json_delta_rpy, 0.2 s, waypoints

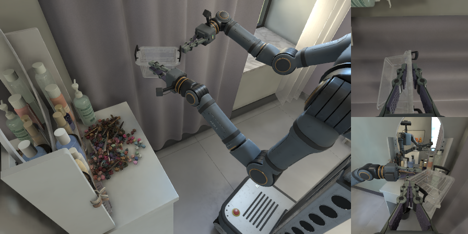R 622 96 360, 0 98 -18, 100 0 0, 0. L 660 239 323, 100 0 0, 0 0 100, 12. Camera 81 696 840, 47 -47 -74, -70 -71 1

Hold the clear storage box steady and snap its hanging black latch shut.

{"right": {"position": {"x": 4.2, "y": 10.6, "z": -2.0}, "rotation": {"roll": -0.1, "pitch": -0.1, "yaw": 0.0}}, "left": {"position": {"x": 0.0, "y": 0.0, "z": 0.3}, "rotation": {"roll": -0.1, "pitch": -0.1, "yaw": 0.1}, "grip": 0.00}}
